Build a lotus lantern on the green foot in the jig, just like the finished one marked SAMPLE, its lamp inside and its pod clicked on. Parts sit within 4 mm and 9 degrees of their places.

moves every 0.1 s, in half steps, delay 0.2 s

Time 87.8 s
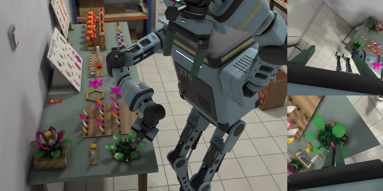C536 R492753503465592515585538465006e469677554 L525604426483598490447500585110e595596442

R501502502
R500506500499500502500
R500510500
R500510500
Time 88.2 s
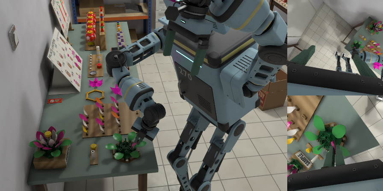C536 R493754503465593514586538465006e469677554 L525604426483598490447500585110e595596442

R500506500
hold
hold
R500508500
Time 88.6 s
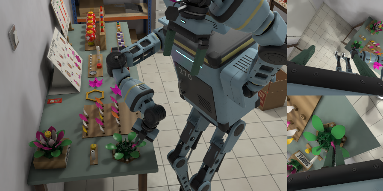C536 R493755503464592514585538464006e469678554 L525604426483598490447500585110e595596442

R500512500500500500514
R500510500
hold
hold
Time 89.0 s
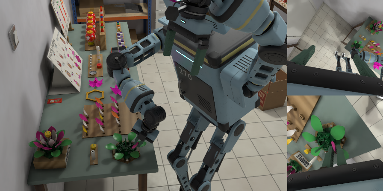C536 R493757503464592514585539465018e470679554 L525604426483598490447500585110e595596442

R502494501
R511468497501500498500
R515440498499498496500
R487434517495492488500
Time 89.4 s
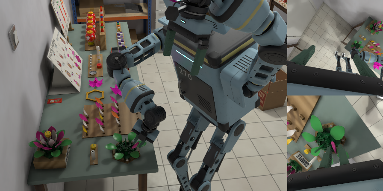C536 R493756503464592514585538465020e470679554 L525604426483598490447500585110e595596442

R450448547491484479503
R423476564489480470500e431470635
R411502570491478464500
R409514571493476463500
